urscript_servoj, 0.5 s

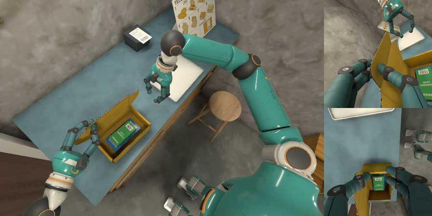R joints 106 65 -57 87 104 -95 -127, 559 -176 1017, 3 25 -97, -100 8 -1, 29, tips 0 -24 145, 12 23 147, -12 23 147. L joints 76 67 -39 100 129 -28 -3, 614 73 1077, 41 -91 -12, -67 -20 -72, 0, tips 0 7 144, 12 -11 147, -12 -5 145. Torso joints 407. Base. Camera 385 80 1552, 19 -39 -90, -78 -62 11
servoj([1.8579, 1.1344, -0.9921, 1.5120, 1.8159, -1.6615, -2.2107]) # right
rq_move(195) # right
set_thumb([0.000, -0.024, 0.145]) # right
set_index([0.012, 0.023, 0.147]) # right
set_middle([-0.012, 0.023, 0.147]) # right
servoj([1.3213, 1.1730, -0.6825, 1.7379, 2.2569, -0.4859, -0.0581]) # left
rq_move(255) # left
set_thumb([0.000, 0.007, 0.144]) # left
set_index([0.012, -0.011, 0.147]) # left
set_middle([-0.012, -0.005, 0.145]) # left
set_torso([0.407])
set_base([0.000, 0.000, 0.0000])

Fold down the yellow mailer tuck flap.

servoj([1.7182, 1.1953, -0.8402, 1.4029, 1.9639, -1.4921, -2.3339]) # right
set_middle([-0.012, 0.023, 0.146]) # right
servoj([1.1564, 1.0400, -0.4800, 1.7273, 2.2096, -0.5599, -0.4952]) # left
set_thumb([0.000, -0.013, 0.133]) # left
set_index([0.012, 0.012, 0.135]) # left
set_middle([-0.012, 0.008, 0.139]) # left
